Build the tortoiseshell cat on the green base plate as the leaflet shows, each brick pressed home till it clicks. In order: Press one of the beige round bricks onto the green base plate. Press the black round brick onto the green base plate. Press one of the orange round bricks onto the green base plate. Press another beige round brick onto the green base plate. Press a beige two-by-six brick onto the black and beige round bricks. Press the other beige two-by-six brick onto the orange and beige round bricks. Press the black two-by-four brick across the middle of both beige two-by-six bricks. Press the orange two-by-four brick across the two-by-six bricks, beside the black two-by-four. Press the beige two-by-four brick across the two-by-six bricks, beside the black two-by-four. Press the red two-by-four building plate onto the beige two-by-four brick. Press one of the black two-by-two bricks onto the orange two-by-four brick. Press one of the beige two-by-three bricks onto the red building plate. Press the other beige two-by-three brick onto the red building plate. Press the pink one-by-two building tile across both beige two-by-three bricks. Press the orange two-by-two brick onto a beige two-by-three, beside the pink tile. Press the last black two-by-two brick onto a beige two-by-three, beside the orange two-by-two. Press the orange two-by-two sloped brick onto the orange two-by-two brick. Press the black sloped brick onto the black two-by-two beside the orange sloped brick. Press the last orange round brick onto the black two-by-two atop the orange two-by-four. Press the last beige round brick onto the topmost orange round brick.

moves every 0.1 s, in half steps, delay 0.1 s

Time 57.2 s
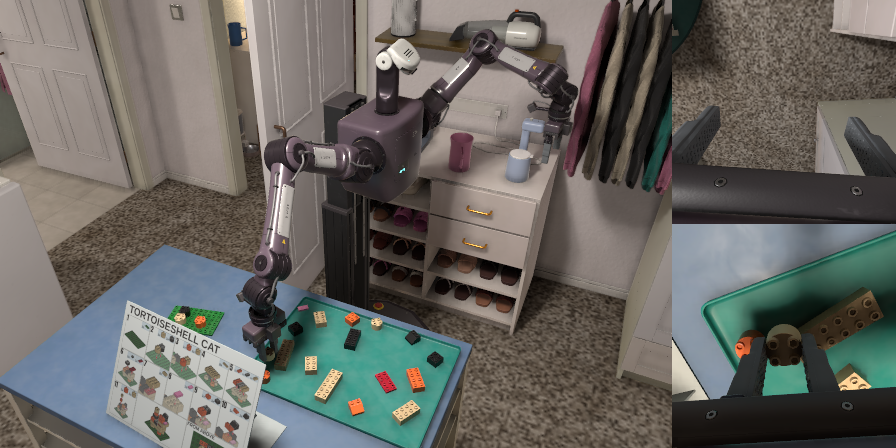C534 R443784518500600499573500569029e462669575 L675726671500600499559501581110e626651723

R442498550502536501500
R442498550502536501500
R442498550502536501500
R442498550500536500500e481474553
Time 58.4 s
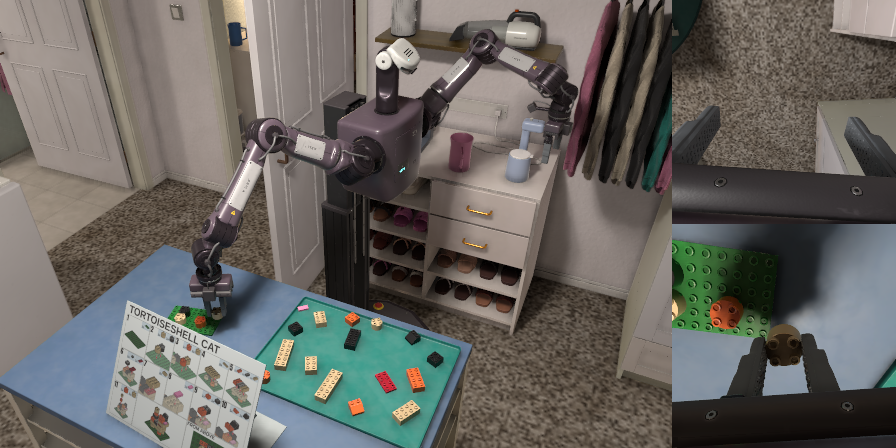C534 R403781555500600500600500493029e449668598 L675726671500600499559501581110e627651723

R455520541500522500500
R468524526502516501500
R482524512502508501500
R493518502
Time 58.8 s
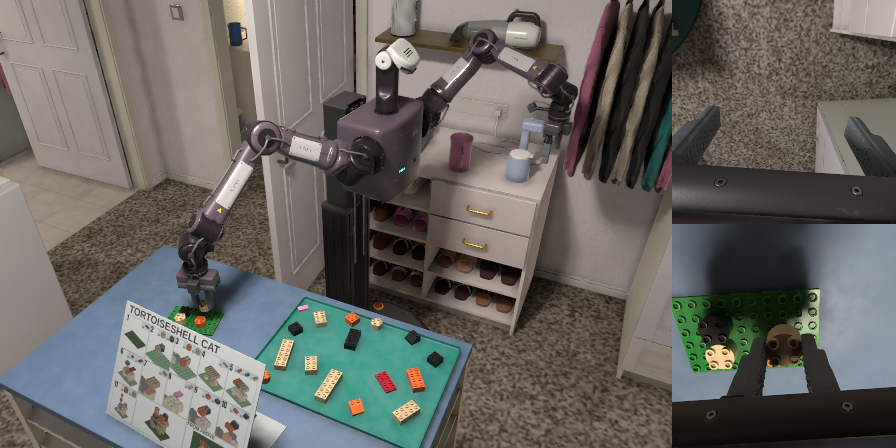C534 R395784564500600500598500478029e446671601 L675726671500600499559501581110e627651723

hold
hold
hold
hold
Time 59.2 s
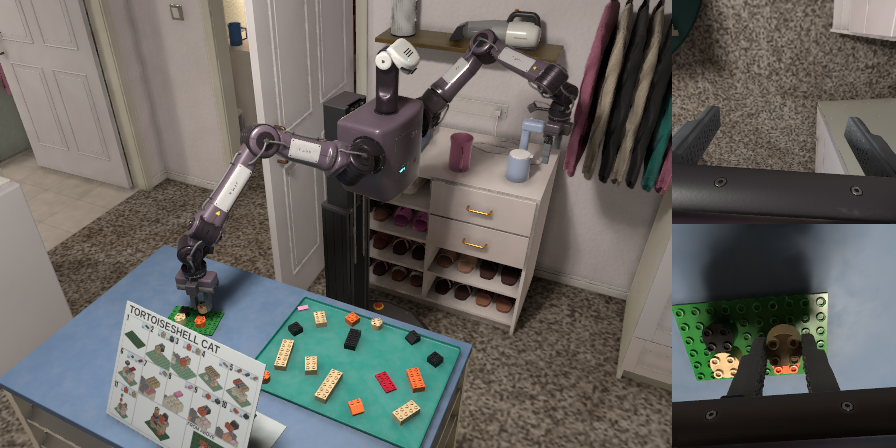C534 R394786564500600501597500477029e445673601 L675726671500600500559501581110e627651723

hold
hold
R499504498
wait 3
R499506498498500501500
R498512499
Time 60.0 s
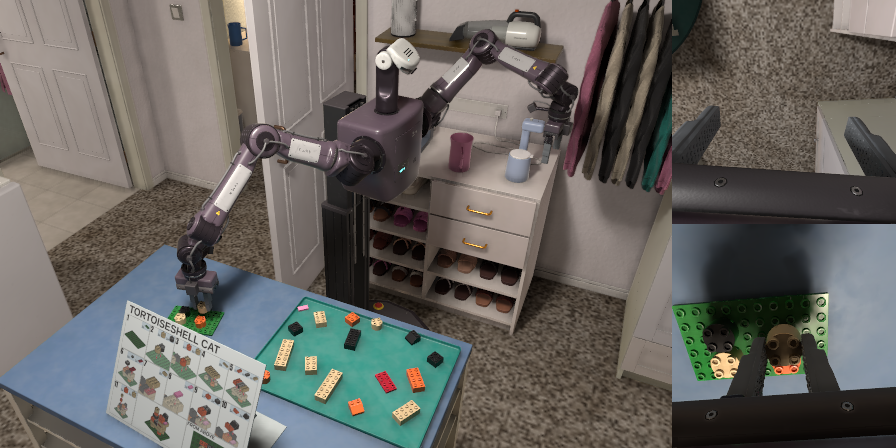C534 R394786564500600501597500477029e445673601 L675726671500600499559501581110e627651723

R500518500
R499524498
R499526496
R499524496
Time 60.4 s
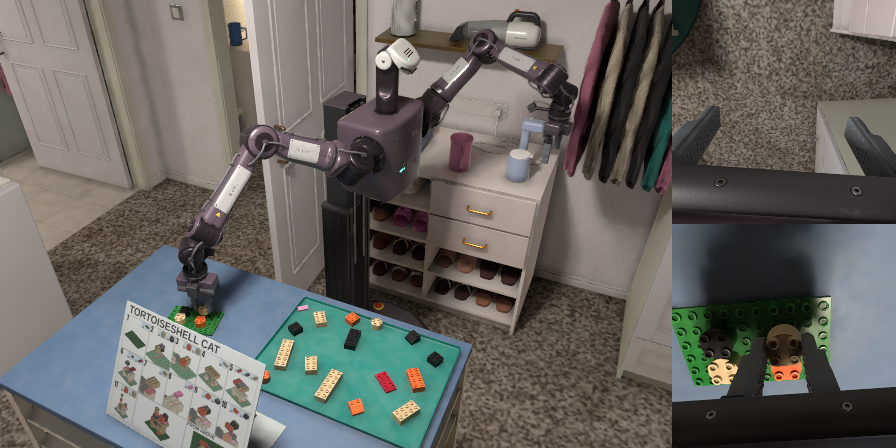C534 R394789565500600499597500477029e444674601 L675726671500600499559501581110e627651723

R499518496499500502500
R499512498
R499510498
R499508498
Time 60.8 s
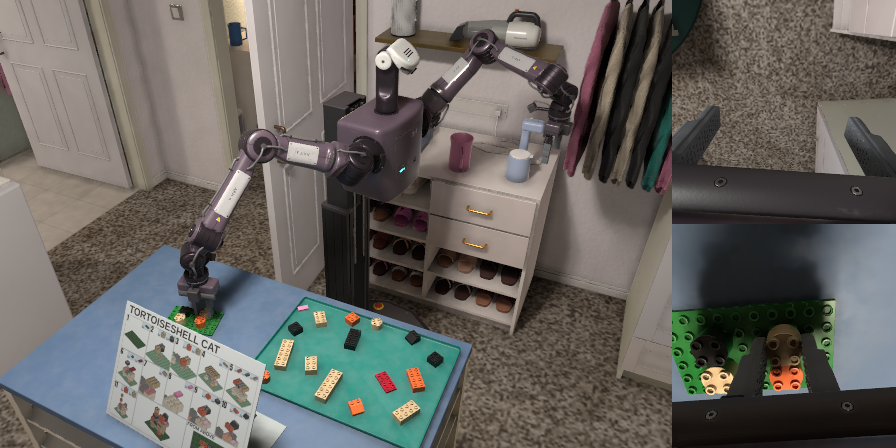C534 R394793565499600499597501477029e443677601 L675726671500600500559501581110e627651723

hold
hold
R499510498
R499516498
R501518498
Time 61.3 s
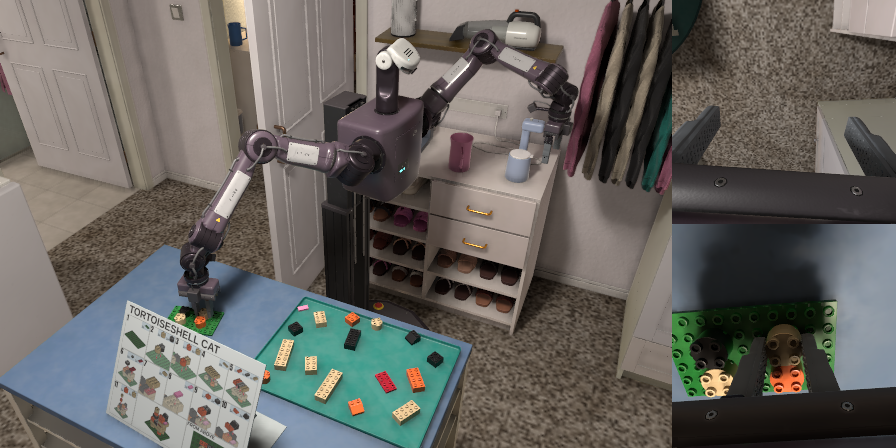C534 R394793564499600499597501477029e443677601 L675726671500600499559501581110e627651723

R501520498
R501520498
R501522498
hold
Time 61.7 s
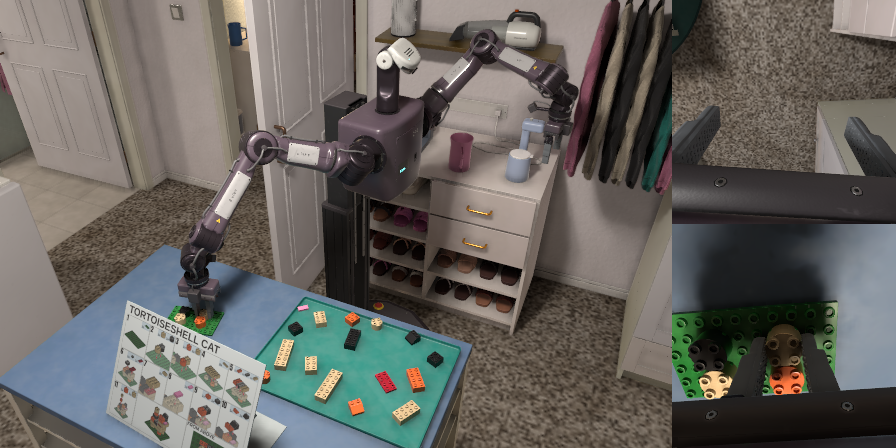C534 R394794564499600499597501477029e443678601 L675726671500600499559501581110e627651723

hold
R501514498
R501506498
hold
R499504498
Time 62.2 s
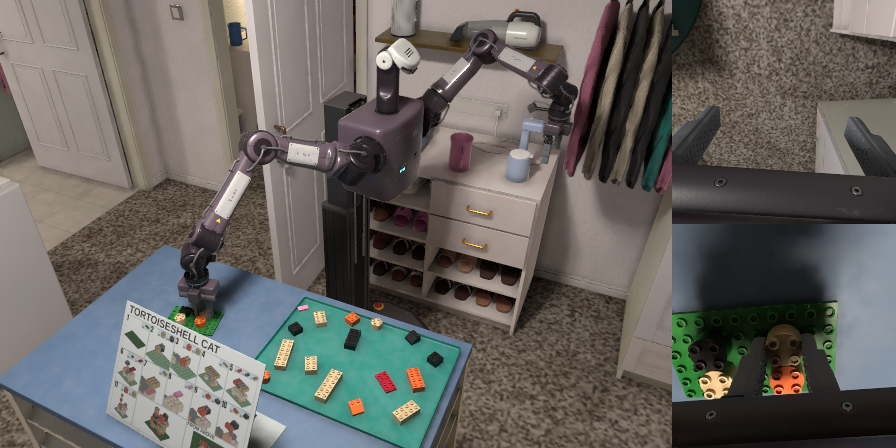C534 R394794564499600499597501477029e443678601 L675726671500600500559500581110e626651723

hold
hold
R501504498502500501516
hold
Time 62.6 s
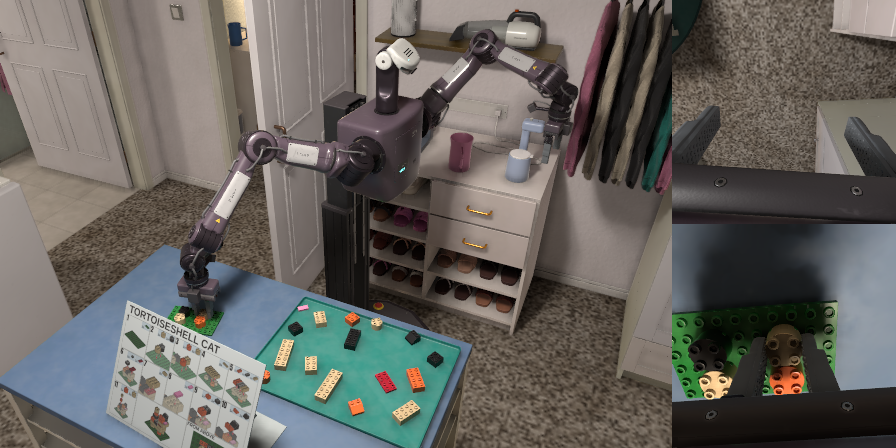C534 R394794565499600499597501477029e443678601 L675726671500600499559501581110e626651723

hold
hold
hold
R499504496
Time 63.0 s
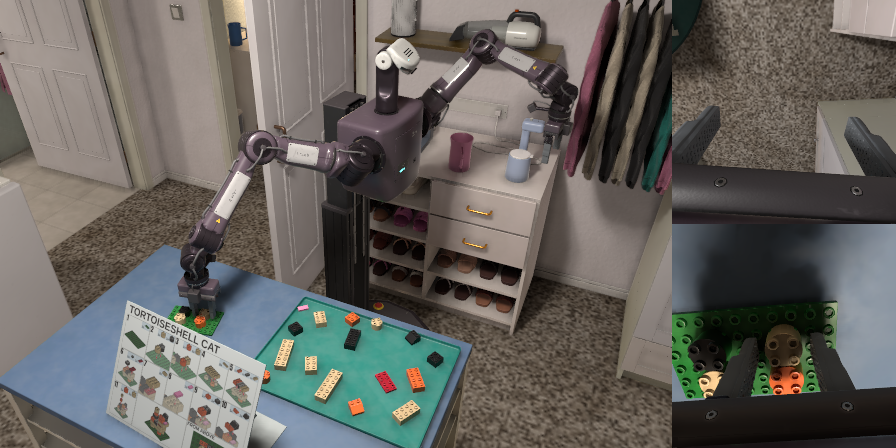C534 R394794565499600499597501477045e443677601 L675726671500600499559501581110e627651723

R499502496
R499488498
R501474498
R506466493
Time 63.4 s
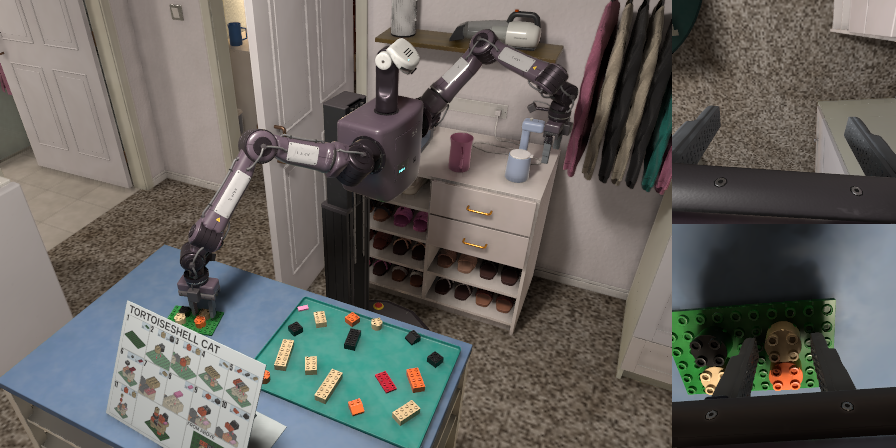C534 R394792564499600499597501477045e443677601 L675726671500600500559500581110e627651723

R517466484e515460519
R537474473501500498500e516460515
R553482461e516462515
R568488451
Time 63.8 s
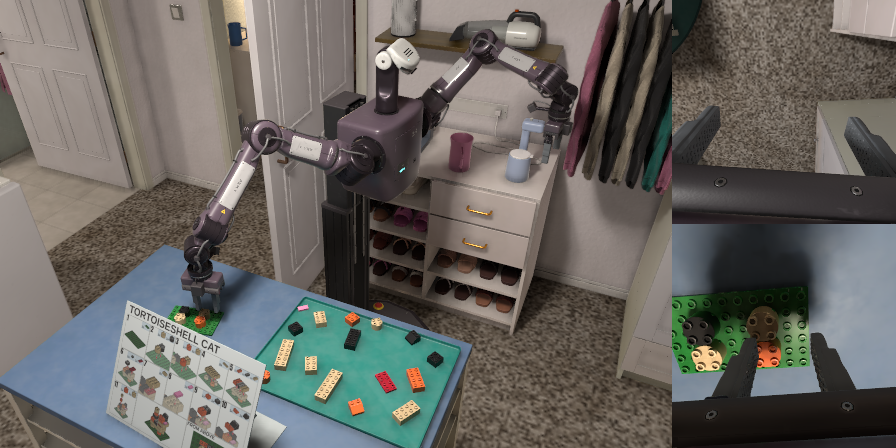C534 R402784559499600499597501477045e447669601 L675726671500600500559500581110e627651723

R581494442
R586498439500498500500
R586500437
R586500437
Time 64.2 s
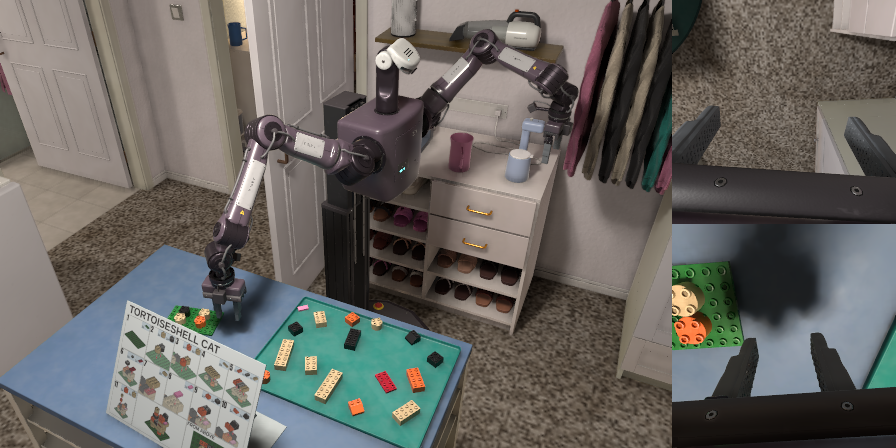C534 R418782548499600499598501478045e449667598 L675726671500600500559500581110e627651723

R586502439
R586502439501498498500
R586502439
R579504441
